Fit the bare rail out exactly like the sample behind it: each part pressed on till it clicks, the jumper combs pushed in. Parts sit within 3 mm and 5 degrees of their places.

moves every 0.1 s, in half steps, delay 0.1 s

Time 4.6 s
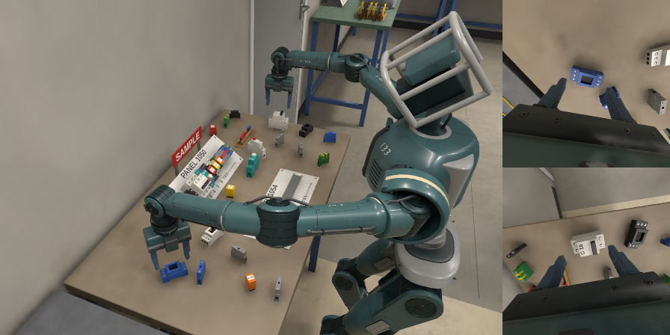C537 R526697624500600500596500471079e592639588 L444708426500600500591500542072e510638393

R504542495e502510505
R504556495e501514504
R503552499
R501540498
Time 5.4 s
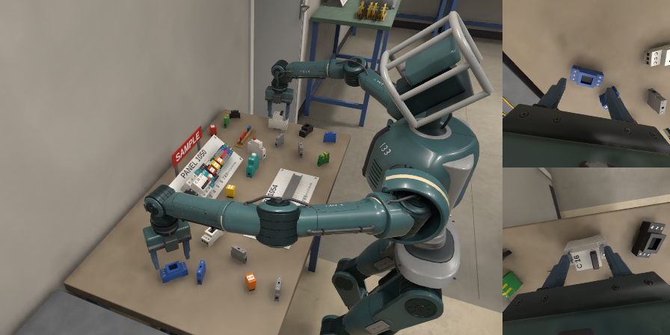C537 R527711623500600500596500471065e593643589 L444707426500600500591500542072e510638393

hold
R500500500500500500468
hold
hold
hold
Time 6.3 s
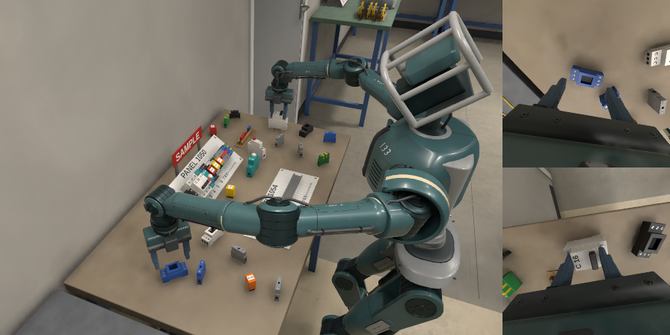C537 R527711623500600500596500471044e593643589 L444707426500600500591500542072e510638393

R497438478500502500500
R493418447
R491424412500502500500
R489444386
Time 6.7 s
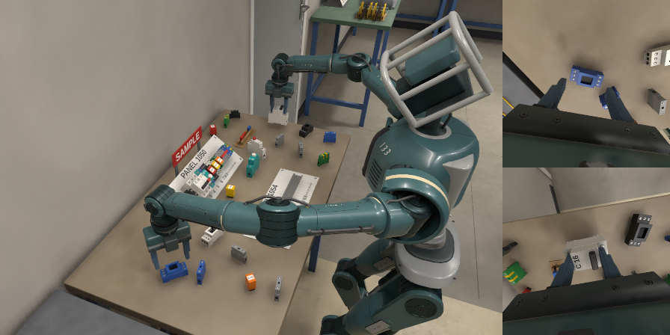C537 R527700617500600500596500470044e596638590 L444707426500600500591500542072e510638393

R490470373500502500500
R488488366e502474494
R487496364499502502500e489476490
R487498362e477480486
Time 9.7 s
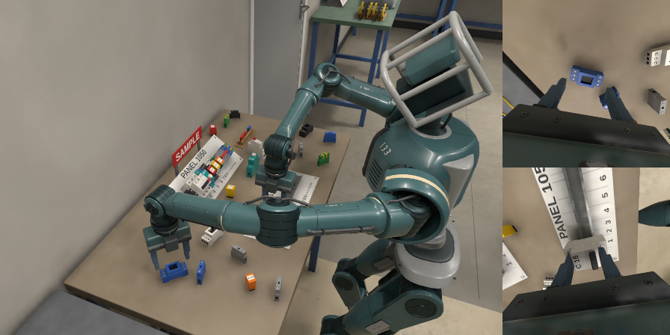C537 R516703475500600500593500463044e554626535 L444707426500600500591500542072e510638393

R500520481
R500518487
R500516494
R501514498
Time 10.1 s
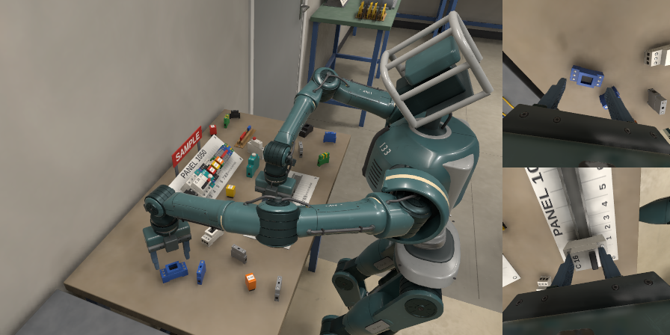C537 R516706471501600500593499463044e553629532 L444708426500600500591500542072e510638393

R500512500
R500512500
R500512500
R500516500
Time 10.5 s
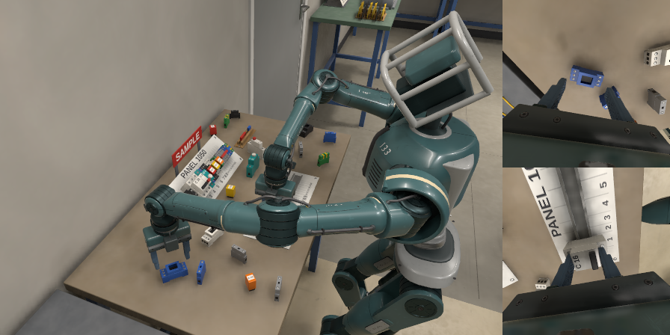C537 R516709471501600500593499463044e552630532 L444707426500600500591500542072e510638393

R500522500
R500526500
hold
hold
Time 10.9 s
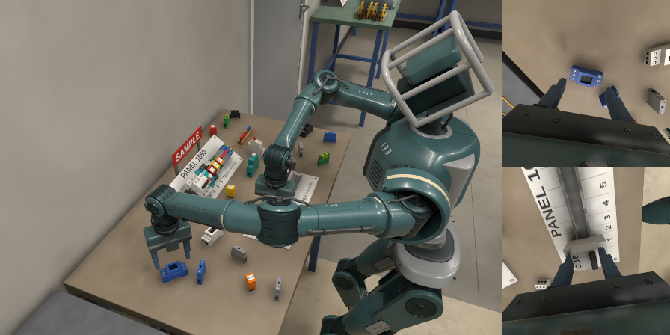C537 R516709471501600500593499463044e552631532 L444707426500600500591500542072e510638393

R500514500
R500506500
R500500500
R500496500
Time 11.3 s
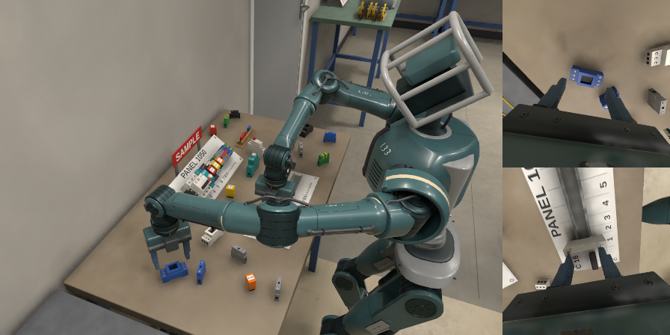C537 R516709471501600500593499463044e552631532 L444708426500600500591500542072e510638393

R500494500
hold
hold
R500498500
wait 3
R500500500500500500535
hold
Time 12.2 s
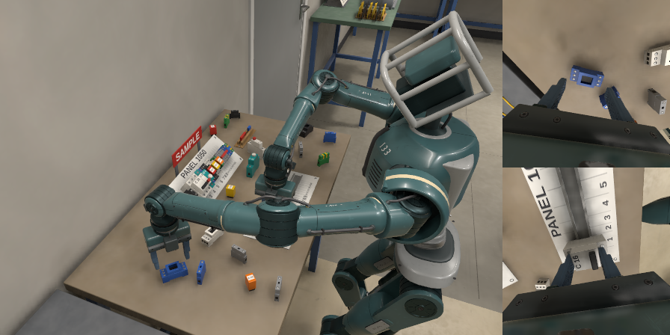C537 R516709471501600500593499463044e552631532 L444707426500600500591500542072e510638393

hold
hold
hold
hold
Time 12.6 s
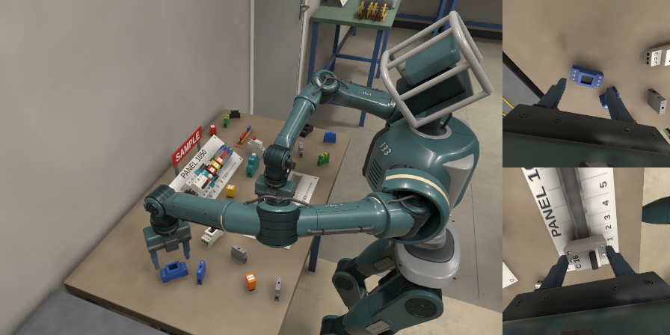C537 R516709471501600500593499463075e552631532 L444707426500600500591500542072e510638393

R501490503
R501468504500504500500
R498448518500518500500
R494440547500546500500
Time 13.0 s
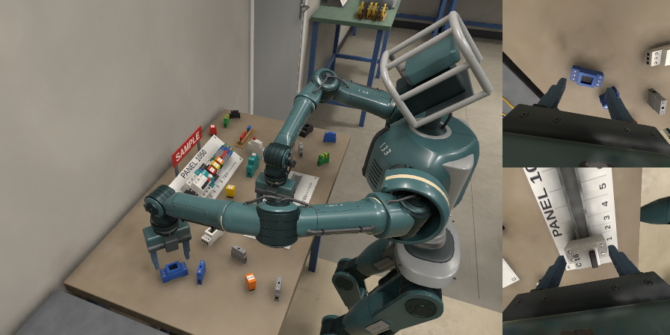C537 R516706472501600500592499462079e553629533 L444708426500600500591500542072e510638393

R490448571500570500500
R488466587500586500500
R488484593500594500500
R487494597500596500500e530476549
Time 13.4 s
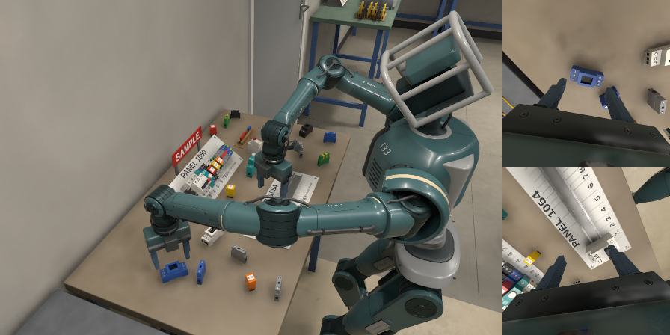C537 R514696485501600499566499425079e558622542 L444707426500600500591500542072e510638393

R485498597502596501500
R488498595502596501500
R488498595500596500500
R488498595500596500500
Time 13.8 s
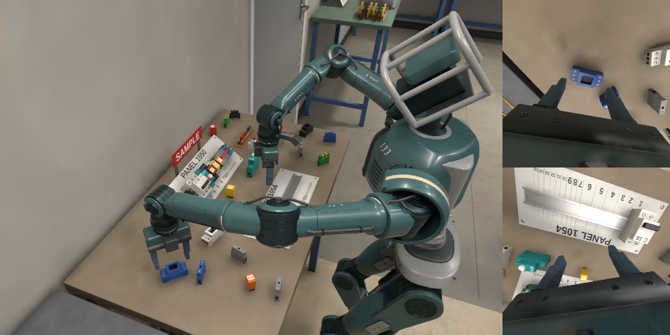C537 R511695505501600500502500400079e564617552 L444707425500600500591500542072e510638393

R488500595502596501500
R488498595502594501500e524486523
R488498595502594501500e523500531
R488498593502596501500e520516539
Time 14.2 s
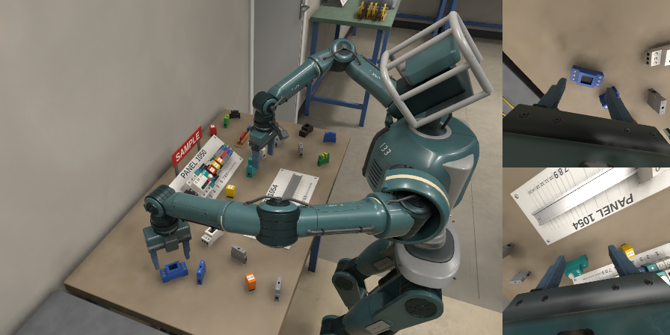C537 R508695525501600499437500422079e570615559 L444707426500600500591500542072e510638393

R488500595502596501500e520526541
R486500595501596503500e516528538
R488498595501596503500e514524532
R488500593500596500500e512526527
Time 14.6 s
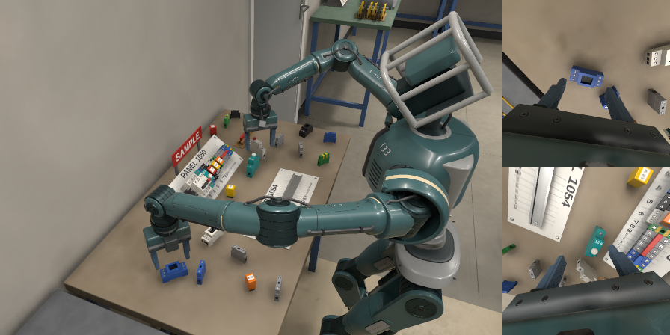C537 R505694544500600500402500481079e574620568 L444708426500600500591500542072e510638393

R489502592500592500500e507528522
R490508583502586501500
R490510571502570501500
R494514547502548501500e499520508
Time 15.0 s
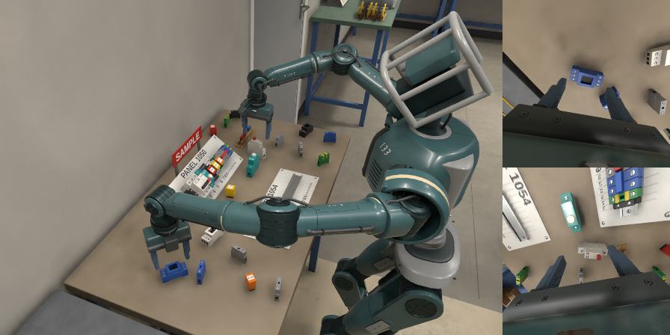C537 R503695563500600500411500546079e575625572 L444708426500600500591500542072e510638393

R498514525500526500500e500524511
R499510510
hold
hold
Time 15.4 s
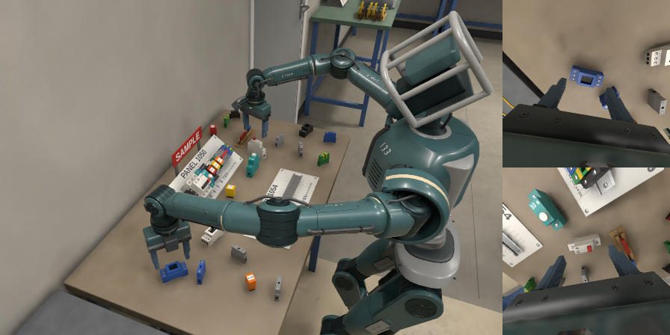C537 R502697570501600500425501566079e575629574 L444707426500600500591500542072e510638393

hold
hold
R502522494502502501486
R503542491
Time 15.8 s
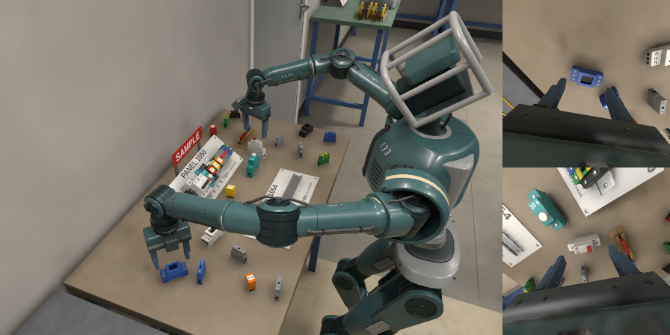C537 R502698570500600500424500565079e575629574 L444707426500600500591500542072e510638393

R505556493500502500500
R501554496
R501544498
R501528498
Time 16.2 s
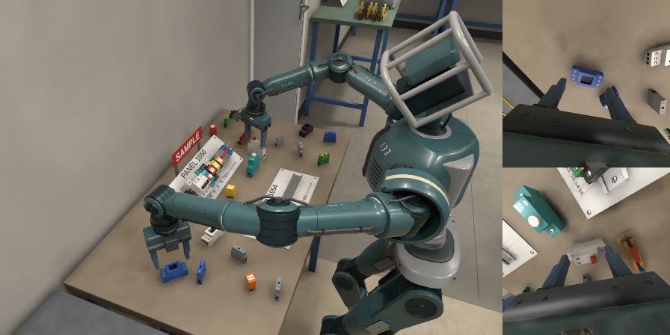C537 R502709569500600500425500566065e574633574 L444707426500600500591500542072e510638393

R500512500
hold
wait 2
R500500500500500500468
hold
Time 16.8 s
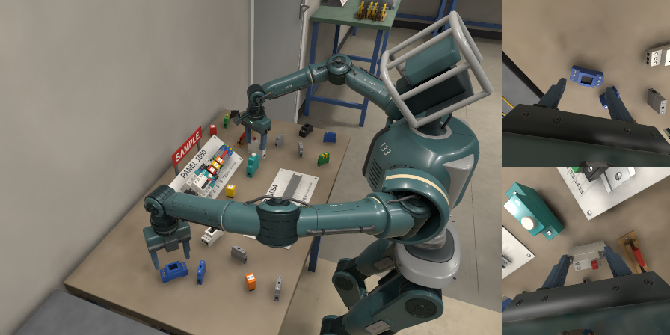C537 R502711569500600500425500566065e574635574 L444707426500600500591500542072e510638393

hold
hold
hold
hold
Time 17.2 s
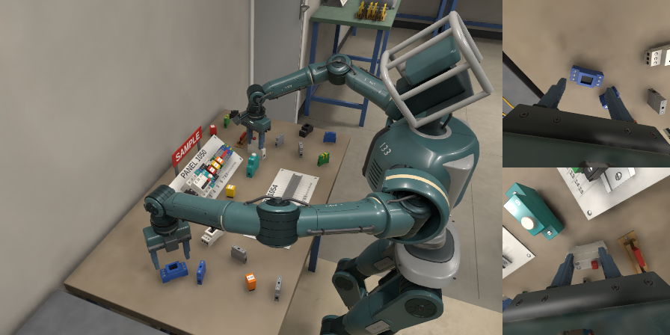C537 R502711569500600500425500566045e574635574 L444707426500600500591500542072e510638393

R500488500
R501466498500498500500
R501434490500490500500
R504404476500474500500
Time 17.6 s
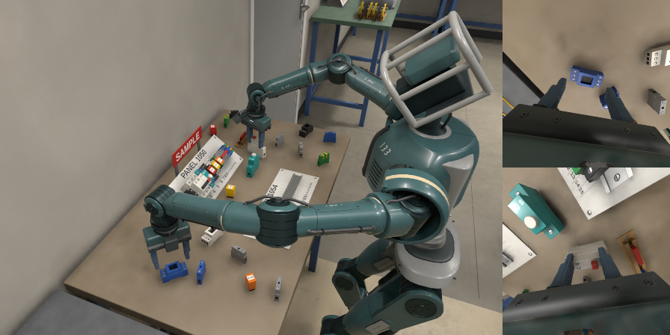C537 R502708568500600500425500566044e574633574 L444708426500600500591500542072e510638393

R506400458498452499500
R512422436498428499500
R515452422499412497500
R514478418501406498500
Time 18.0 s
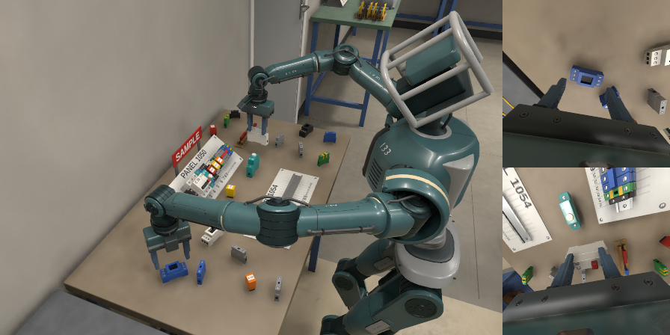C537 R504690560500600500407500538044e577625574 L444707426500600500591500542072e510638393

R515494416501406498500
R515500414498404499500e489496488
R515500416498404499500e486496485
R515500416498404499500e483498481
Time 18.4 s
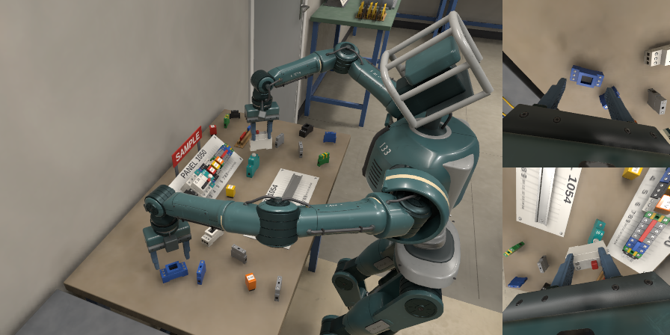C537 R508687543500600500405500470044e576623571 L444708426500600500591500542072e510638393

R515500414499404497500
R515500414499406497500
R515500416500404500500
R517500417500404500500
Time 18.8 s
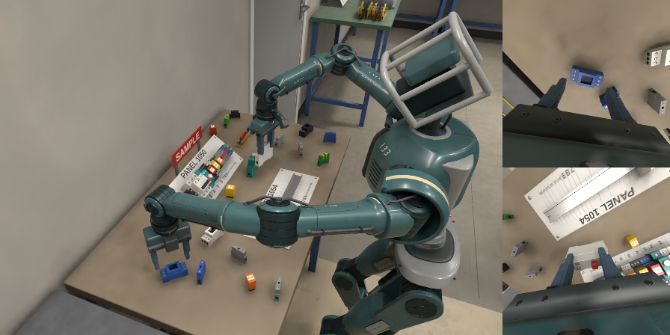C537 R511687525501600500446500416044e571623567 L444707426500600500591500542072e510638393

R517500417498404499500
R517500417498406499500
R515500416498406499500
R515500414498404499500
